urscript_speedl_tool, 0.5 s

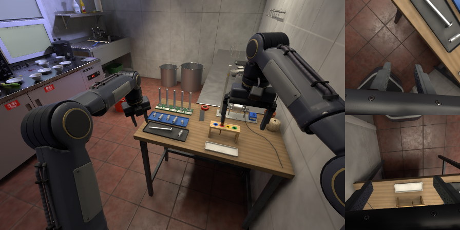R 225 311 398, 0 100 0, -95 0 32, 110. L -148 451 578, 5 99 15, 91 -11 40, 42. Camera 685, 0 58 81, 100 0 0

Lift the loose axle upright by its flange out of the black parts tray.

speedl(in_tool([0.000, 0.000, 0.000, 0.00, 0.00, 0.00]), a=5) # right
rq_move(0) # right
speedl(in_tool([0.101, 0.149, 0.182, -0.22, 0.13, -1.08]), a=5) # left
rq_move(157) # left
